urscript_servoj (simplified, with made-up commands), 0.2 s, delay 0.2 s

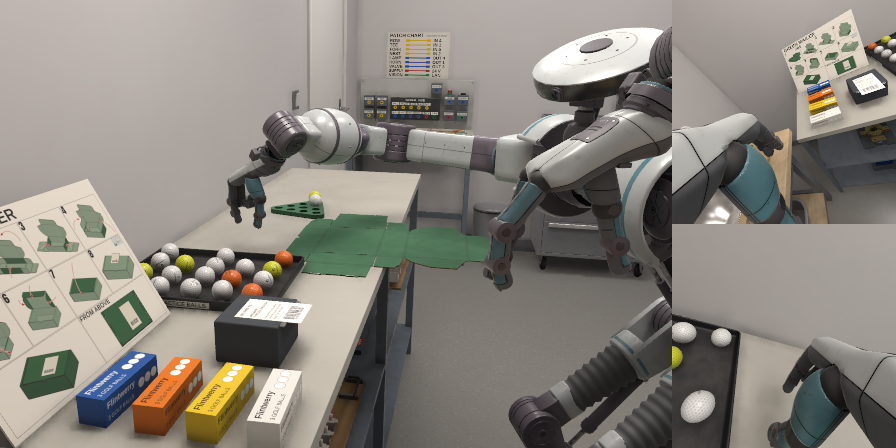R joints 125 56 -81 99 54 -98 87, 827 -387 93, 0 1 -100, 66 -75 0, 30, tips 21 23 153, 22 93 155, 9 54 92. L joints 34 80 47 121 87 -100 24, 518 521 278, 0 0 -100, -100 0 0, 119, tips 21 14 152, 30 -130 154, 6 -130 154. Torso joints 290. Base. Camera 862 1070 494, -17 -95 -28, -98 17 1
right: servoj([2.1824, 0.9803, -1.4122, 1.7364, 0.9405, -1.7083, 1.5129])
right: rq_move(192)
right: set_thumb([0.021, 0.023, 0.153])
right: set_index([0.022, 0.093, 0.155])
right: set_middle([0.009, 0.054, 0.092])
left: servoj([0.5916, 1.4019, 0.8145, 2.1125, 1.5235, -1.7512, 0.4217])
left: rq_move(0)
left: set_thumb([0.021, 0.014, 0.152])
left: set_index([0.030, -0.130, 0.154])
left: set_middle([0.006, -0.130, 0.154])
set_torso([0.290])
set_base([0.000, 0.000, 0.0000])

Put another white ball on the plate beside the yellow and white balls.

right: servoj([2.1811, 0.7901, -1.4344, 1.6135, 0.9182, -1.7452, 1.5992])
right: set_thumb([0.021, 0.024, 0.153])
right: set_index([0.021, 0.092, 0.155])
left: servoj([0.5933, 1.4019, 0.8163, 2.1123, 1.5256, -1.7519, 0.4223])
set_torso([0.289])
